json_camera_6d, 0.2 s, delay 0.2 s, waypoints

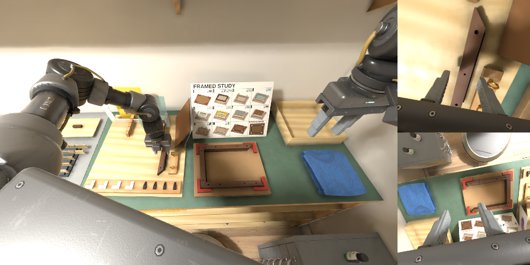R 296 -6 387, 0 62 79, -100 7 -5, 50. L -183 96 824, 0 62 78, 100 1 0, 50. Base. Head 20 52. Camera 763, 0 -62 -79
{"right": {"position": [0.296, -0.006, 0.387], "rotation": [0.084, 0.783, -0.617, -0.996, 0.065, -0.052], "gripper": 0.050}, "left": {"position": [-0.183, 0.096, 0.824], "rotation": [0.011, -0.785, 0.620, 1.000, 0.011, -0.005], "gripper": 0.050}, "base": [0.000, 0.000, 0.000], "head": [0.348, 0.907]}

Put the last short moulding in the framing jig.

{"right": {"position": [0.297, -0.006, 0.387], "rotation": [0.082, 0.783, -0.617, -0.997, 0.066, -0.049], "gripper": 0.050}, "left": {"position": [-0.182, 0.101, 0.833], "rotation": [0.012, -0.785, 0.620, 1.000, 0.011, -0.005], "gripper": 0.050}, "base": [0.000, 0.000, -0.001], "head": [0.347, 0.907]}
